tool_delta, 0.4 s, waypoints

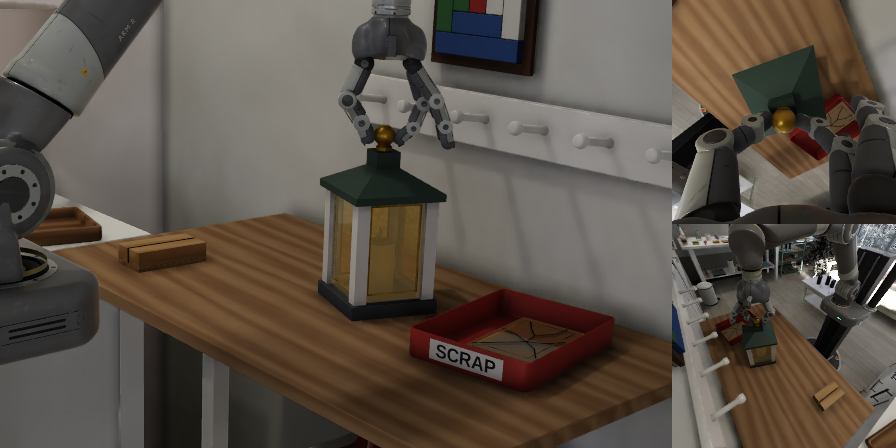R 88 281 1667, 0 100 0, 100 0 1, 27, tips 0 -26 176, 30 95 176, 0 24 178, -30 94 176. Camera 561, 1 25 97, 100 -4 0

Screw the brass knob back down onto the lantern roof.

R502500499500500592485t500513496i500499501m500482494r500501500
